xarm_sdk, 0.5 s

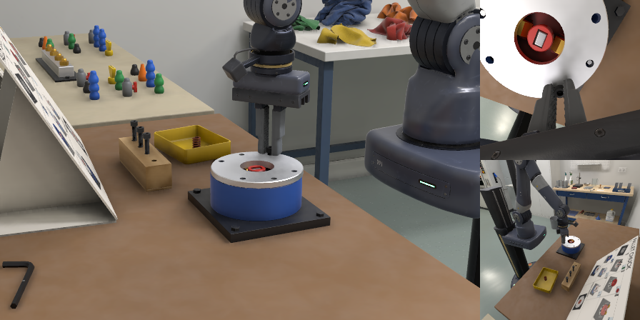R 402 -34 949, 0 0 -100, 56 -83 0, 12. Base. Camera 1043 947 1329, -48 -81 -33, -86 51 0
arm.set_servo_cartesian([402.1, -33.8, 949.3, -180.0, 0.2, 34.0])
arm.set_gripper_position(92)
base.move(0.0, 0.0, 0.0)

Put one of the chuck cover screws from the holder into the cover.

arm.set_servo_cartesian([402.2, -34.2, 948.0, -180.1, 0.1, -29.2])
arm.set_gripper_position(0)
base.move(0.0, -0.1, 0.0)
